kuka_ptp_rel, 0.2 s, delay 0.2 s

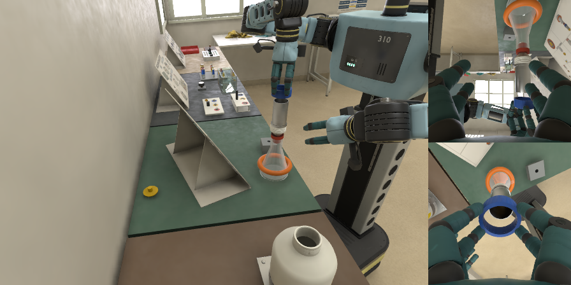R joints 102 27 -80 101 104 -102 -145, 422 -57 337, 0 0 -100, -75 -66 0, 41, tips 19 -28 130, 19 29 131, -19 30 131, -19 -28 131. L joints 89 59 -95 100 -37 72 5, 414 114 258, -32 -75 -58, 92 -40 0, 76, tips 19 46 131, 19 -46 131, -19 -46 131, -19 46 131. Torso joints 719. Base. Camera 931 478 613, -38 -75 -54, -88 48 -6

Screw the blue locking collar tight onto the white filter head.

R: GRIP(26.3)
L: PTP_REL {A1 -3.62, A2 2.01, A3 0.20, A4 2.81, A5 2.31, A6 -6.18, A7 -1.85}
L: GRIP(76.3)
